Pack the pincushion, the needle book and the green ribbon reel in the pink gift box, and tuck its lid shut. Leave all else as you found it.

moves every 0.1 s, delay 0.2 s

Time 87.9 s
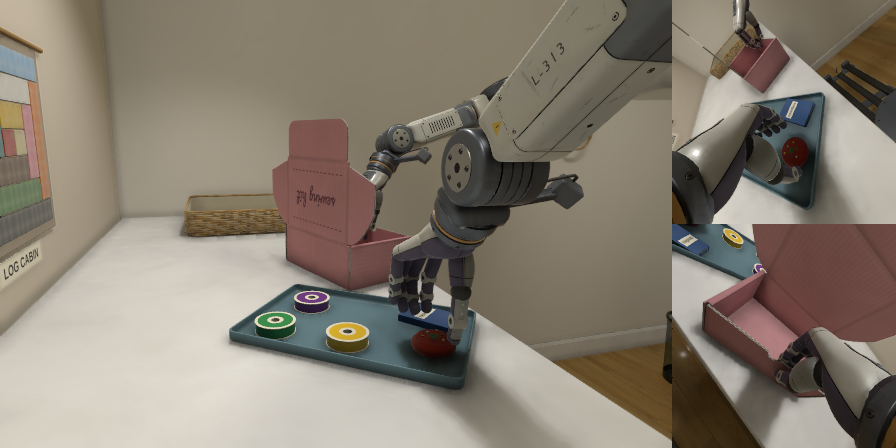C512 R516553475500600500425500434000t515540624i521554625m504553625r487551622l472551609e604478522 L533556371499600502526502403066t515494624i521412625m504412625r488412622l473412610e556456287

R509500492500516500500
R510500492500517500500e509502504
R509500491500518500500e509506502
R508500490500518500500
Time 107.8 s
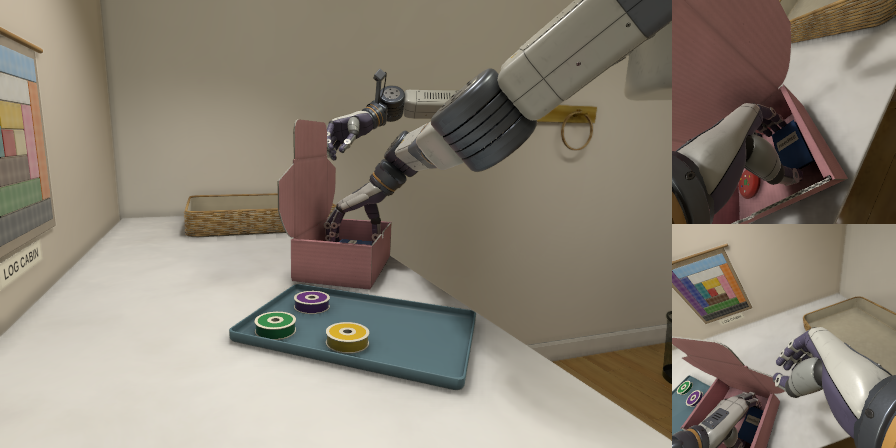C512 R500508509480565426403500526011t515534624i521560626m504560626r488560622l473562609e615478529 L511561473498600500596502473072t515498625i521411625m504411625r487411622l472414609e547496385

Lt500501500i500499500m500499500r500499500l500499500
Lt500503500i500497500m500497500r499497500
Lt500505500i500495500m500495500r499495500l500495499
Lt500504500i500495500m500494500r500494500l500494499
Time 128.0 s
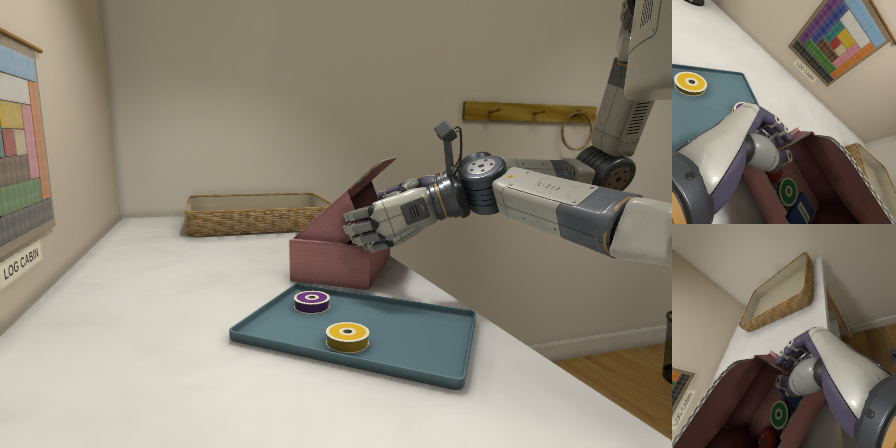C512 R527535480410530469475522594013t514533625i522560625m504562626r487561621l472563609e656518493 L512536429439530573570477568010t514465624i522441625m504439625r487440621l472440609e600524340

R512478483516495498500 L489500469501511497500t500501500i499499500
R504478482518494497500 L476503472501515496500t501497501i499503501m500504500r500503501l500503500e479483456
R500478483519494497500 L466504486501517496500t502492498i499503499m500502499
R500479484519494497500 L464506501501517496500t501497500i500503500m500503500r500503500
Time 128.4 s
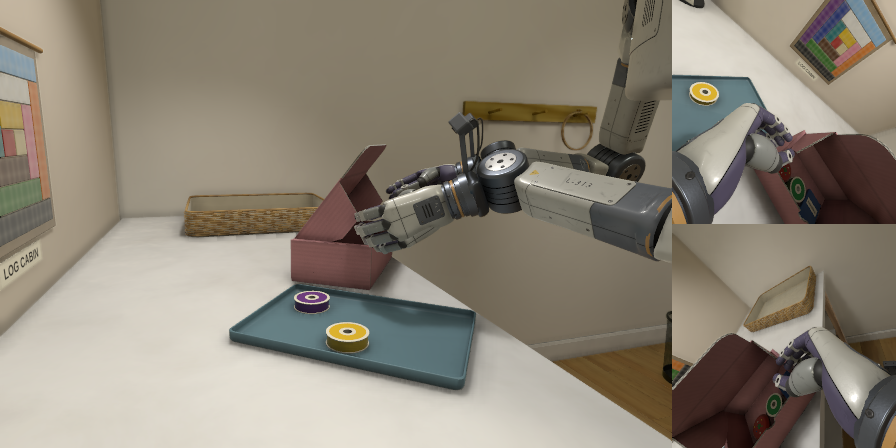C512 R533528475412538470470507595013t514533625i521561625m504561625r487561621l472563609e658516496 L512535419448531580576474560011t514466624i521441625m504440625r487440621l472437609e596519324

R501478485519493497500 L461506508501517496500t501491497i500505498m500503499
R501479484518493496500e486497508 L461507510501517495500t500502501i500500501m500501501
R501478483519494497500e484498507 L460508509501517495500t500495498i500502499m500501499
R501479483519494497500 L460509509501518495500t500504501i500498500m500499500
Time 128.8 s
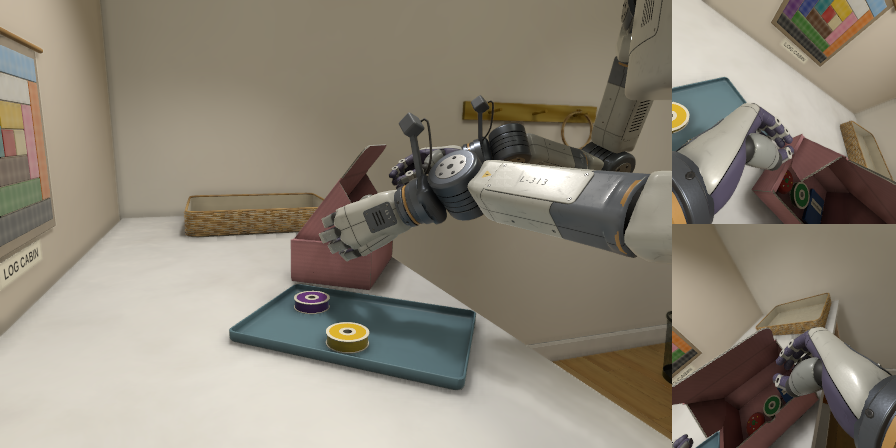C512 R534520468417550474462484591013t514533625i521561625m504561625r487561621l472563609e653515498 L498537420470531590586468539000t516458623i521446624m504444625r487443621l472441609e576511317

R501480484518494497500 L462508510501517495500i500498500
R501480485518494497500 L463507511501516495500i500498501m500500501
R500482487515495498500 L471507512500514496500
R500487489512496498500 L480505513500512497500
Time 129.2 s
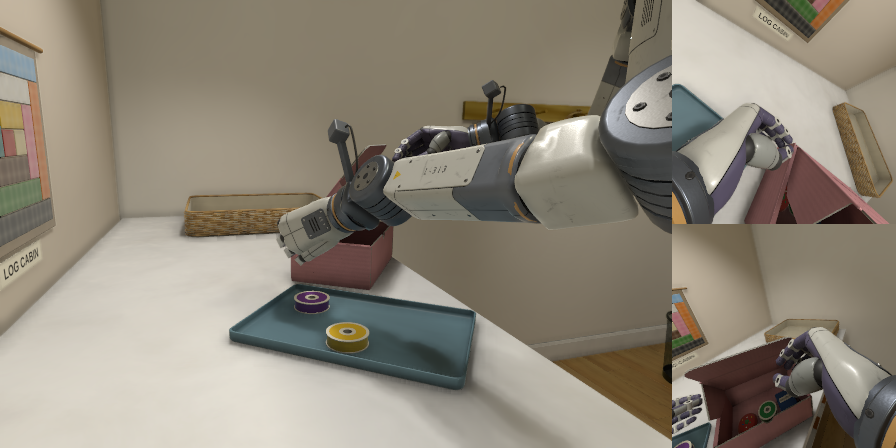C512 R534510461422560483452460578013t514533625i521561625m504561625r487561621l472563609e646515500 L481541425498530595591461514003t516462624i521443625m504443625r487443621l472441609e550495318

R500489490511496498500e486497503 L488505515500510497500
R499488489512496498500 L491503517500509497500
R496486487515495497500 L496503524500509497500
R493485484517494497500 L502503530500509497500
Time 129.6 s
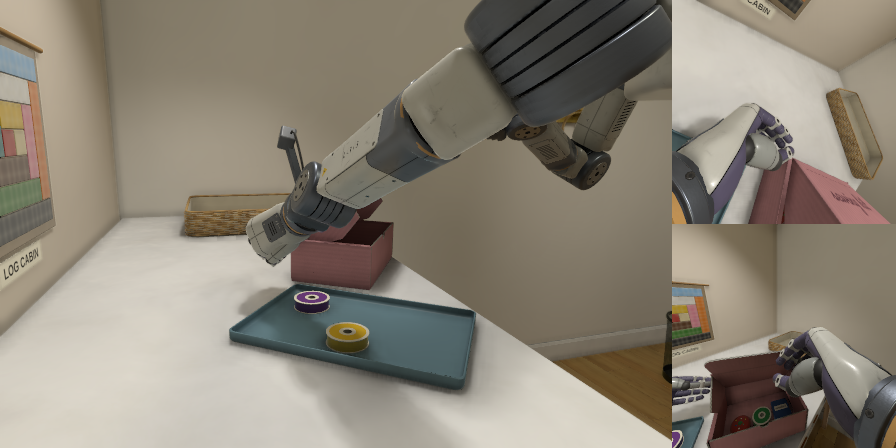C512 R534505457425565490447449567013t514533625i521561625m504561625r487561621l472563609e640514500 L475542431513528595590457500003t516462624i521443625m504444625r487443621l472441609e533478328

R490485482519493497500 L508503533499509498500
R487487481519493497500 L510503532499508498500
R484489481519494497500e466493496 L509502528500507498500
R481491482518494497500 L506501521500505498500
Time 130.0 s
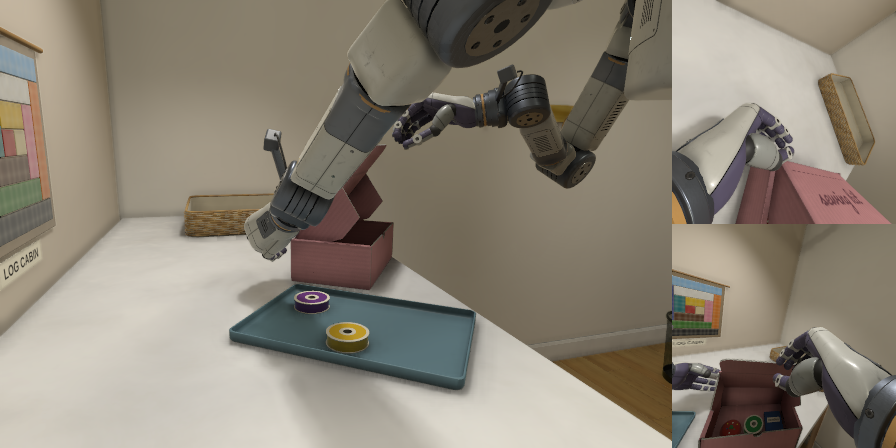C512 R530500450428570501439437547013t514533625i521561625m504561625r487561621l472563609e629514498 L478543444526528593588454489003t516462624i521443625m504444625r487443621l472441609e525470343

R478493481519494497500 L503501511500503499500
R477495482518494497500
R479496483516495497500 L501500500
R484497487512496498500
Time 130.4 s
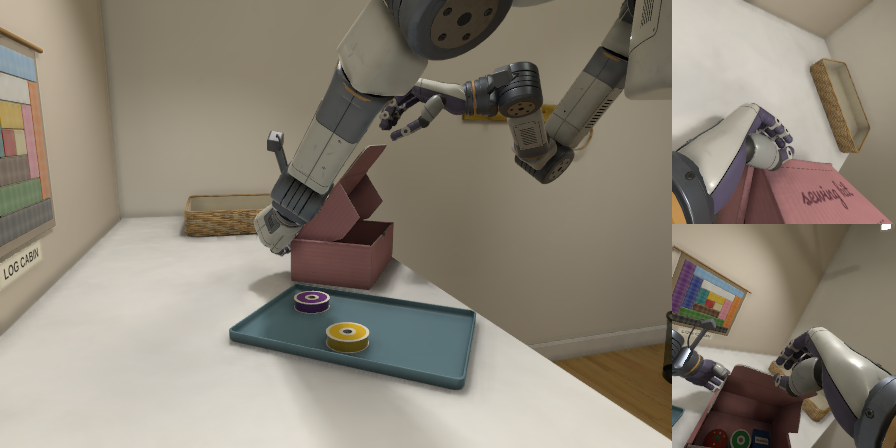C512 R523497444431571512434430527013t514533625i521561625m504561625r487561621l472563609e615510496 L479543449531527591587453485003t516462624i521443625m504444625r487443621l472441609e524469350

R492498494507498499500
hold
hold
hold
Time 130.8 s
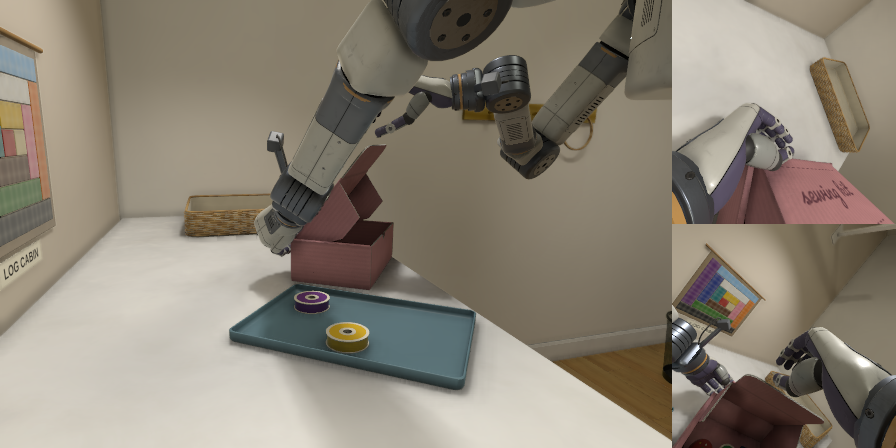C512 R518496440432570520431429514013t514533625i521561625m504561625r487561621l472563609e610508494 L479543449531527591587453485003t516462624i521443625m504444625r487443621l472441609e524469349

R502508500500500501500e504501503 L502500501500501500500
R504516500500501502500e509503503 L504500502500502500500
R503520501500501503500e511505502 L504500503
R501518501e509505500
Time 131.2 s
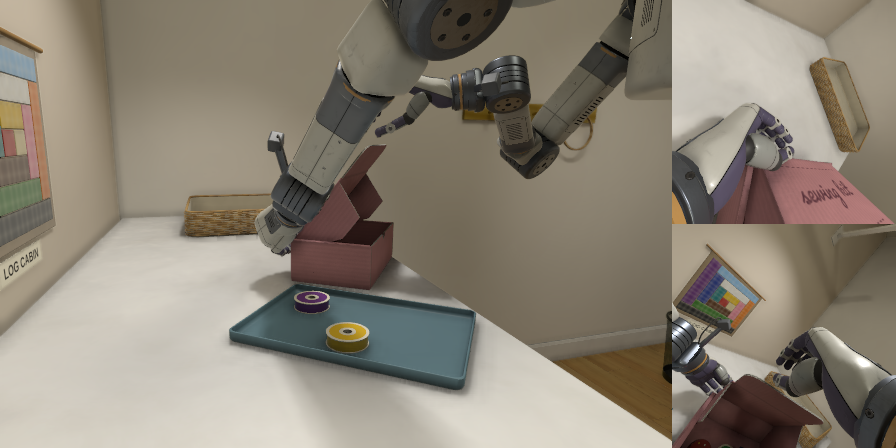C512 R518499440431570520432428514013t514533625i521561625m504561625r487561621l472563609e611509495 L480543449532527591587453484003t516462624i521443625m504444625r487443621l472441609e523468350

R497515501e505503500
R494511502e501500500
R495507501
R498503501
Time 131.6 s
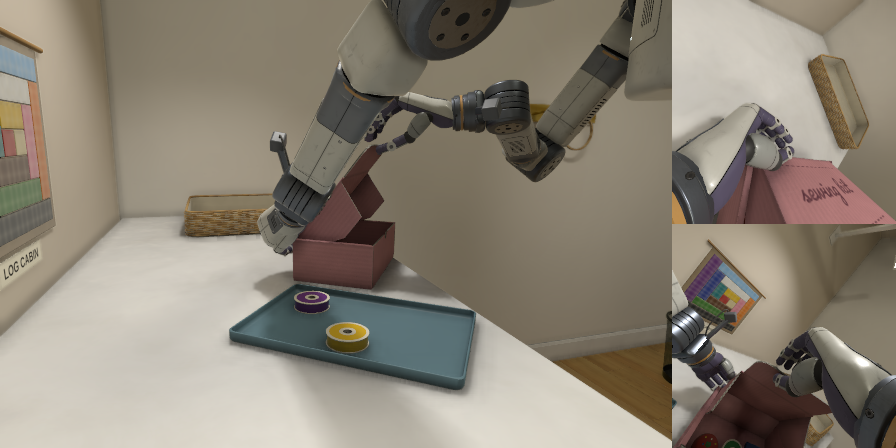C512 R518505441430568521433427514013t514533625i521561625m504561625r487561621l472563609e614510495 L481543450532527591587453483003t516462624i521443625m504444625r487443621l472441609e523468350

hold
Rt501506500i500495500m500495500r500496500l500495500
hold
Rt500506500i500494500m500495500r500496500l500495500
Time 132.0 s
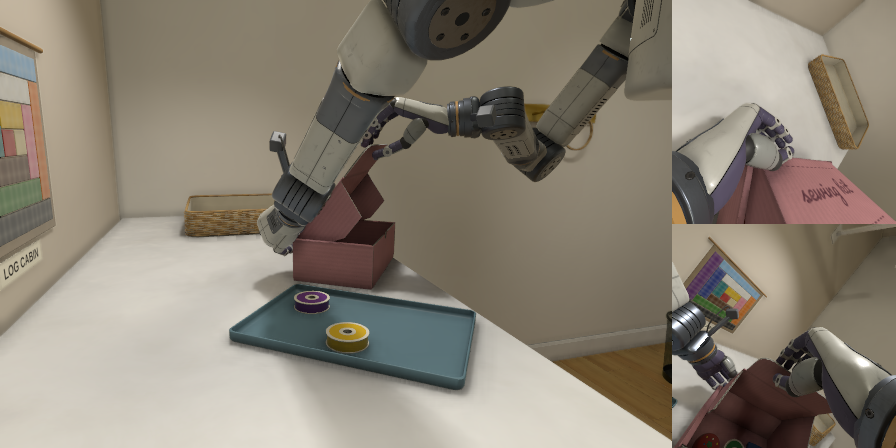C512 R517506441430568520433427514011t515534625i521560626m504560625r487560621l472562609e614510495 L481543450532527591587453483003t516462624i521443625m504444625r487443621l472441609e523468350

Rt500505500i500494500m500495500r500495500l500495500
R499500500501500501500t500505500i500499500m500495500l500495500
R498501500501501503500t500503499i500497499m501500500r500493500l500494500
R499505500502501506500t501510497i499494498m500499499
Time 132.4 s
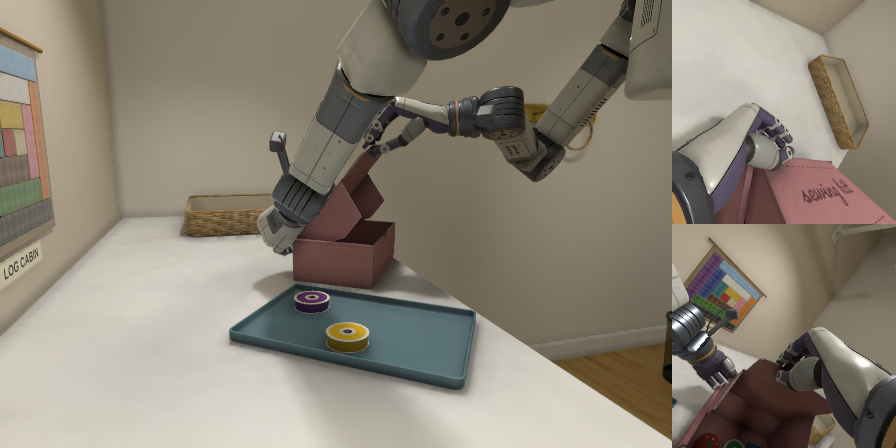C512 R517505441430568521433427514000t515539625i521555626m504554626r487554622l472555609e614510495 L481543450532527591587453483003t516462624i521443625m504444625r487443621l472441609e523469350

R506513499503500510500t502517493i499490496m500497497r501498499
R514521497504500513500t502521491i499489495m500496497r501496498
R517527496504500514500t502519492
R516529495503500513500r501496498e516506499
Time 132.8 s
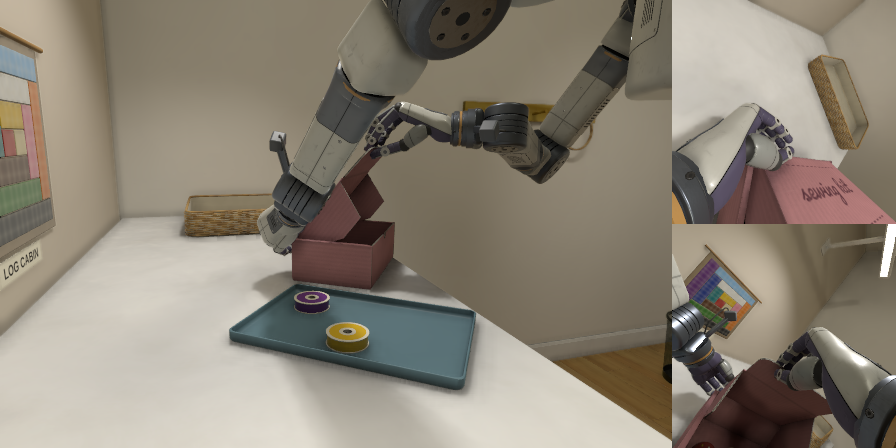C512 R520510440420555524446417510000t515541624i521554626m504554625r487553622l472551609e619512495 L481543450532527591587453483003t516462624i521443625m504444625r487443621l473440610e523469350

R512529497503500511500 L500501500l500502499
R507528498503500509500
R504529499502500506500 Ll499505499
R501529500
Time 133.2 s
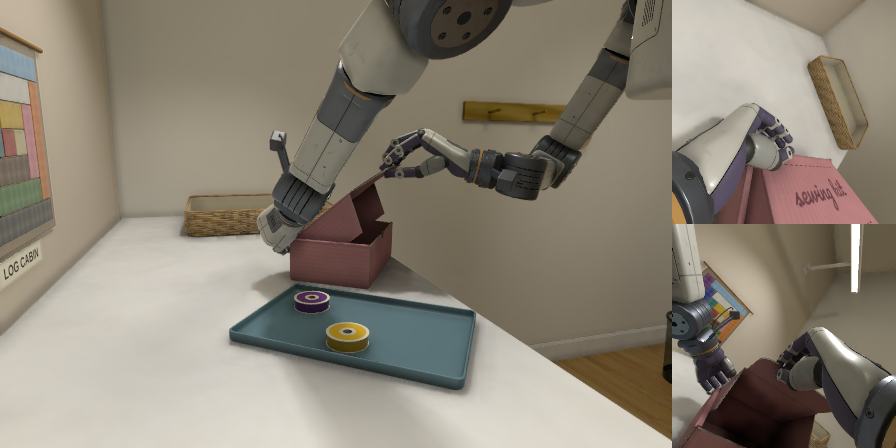C512 R525518438413542526458409507000t515542624i521554625m504554624r488553622l472551609e624514494 L480543450532527591587454483004t516462624i521443625m504444625r487442622l474437610e523468350

R497528502 Lt499501501l498508499
R493528503499500498500i499489496r500499500 Ll499509498
R490527504499500495500 Lr501505499l499510498
R488525505498500493500t501515495i499492498m500498500 Ll500511497
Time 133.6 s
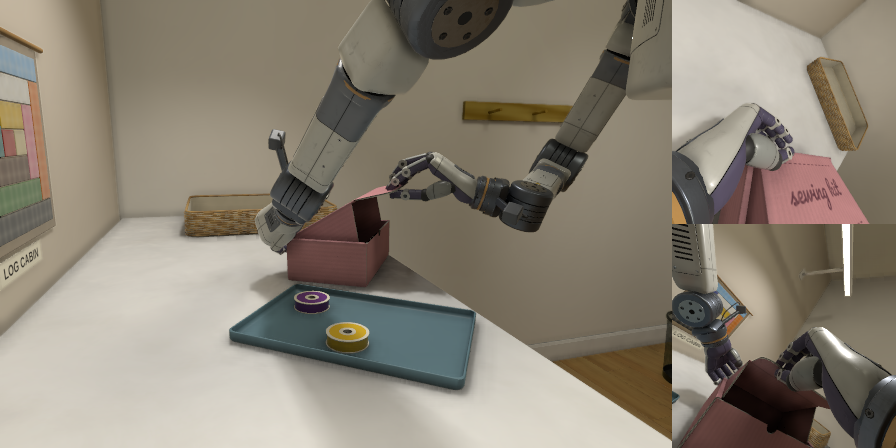C512 R527527438412540527461408506000t515540624i521554625m504554624r488551621l472551609e626516491 L479542450532527591588455483005t515463625i521443625m504444625r487439623l473435610e523469350

R487522505497500491500t500508498i500498499m500498500 Lr501506498l499512497
R487519506497500489500t500505498i500502500m500501500r500501500l500501500 Lr500507498l499513497
R486514506497500487500t500507497i500505500m500504500r500504500l500504500 Ll499514497
R489506505497501487500t500512497i500499500m500501500r500500499l500501500e494497503 Lr500505498l499513497
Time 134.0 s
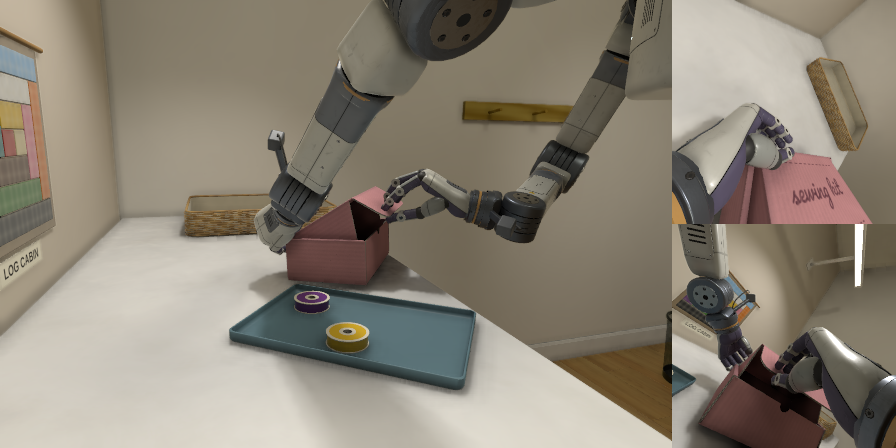C512 R524535438416548524452413509010t515529627i521555625m504553623r488552621l472551609e626516490 L480543450532527591587455483005t515463625i521443625m504444625r488443622l473438610e524469350

R498496501497501488500t500505499i500501500m500502501r500502500l500501500 Lr500499500l498509497
R507488498497500488500t500493500i500510501m500509501r500509500l500510500 Lr500497501l498506498
R513480497496500486500t500486500i500520501m500513501r500512500l500516500 Ll499503499
R514474496496500484500i500520500 Ll500501499
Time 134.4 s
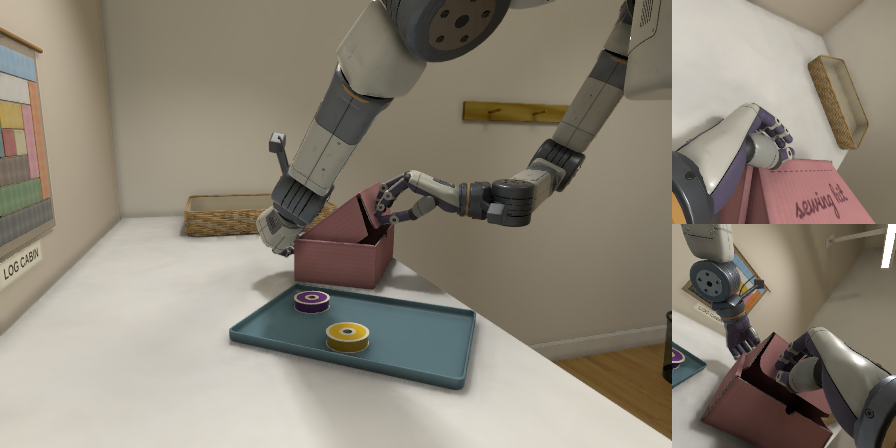C512 R524534439427565522437424513010t515534625i521558625m504561624r488559621l472559609e625515492 L481543450532527591587453483005t515463625i521443625m504444625r488444621l469449607e524469350

R510470498495501484500i500516500m500506501r500509501l500509500e494497502 Lr500499500l501500499
R504468499495500484500l500505500e486495501 Ll502499500
R499467501492498487500i500498500e484494503 Ll503499500
R495469502489496490500i500493500e486493505 Ll502495502
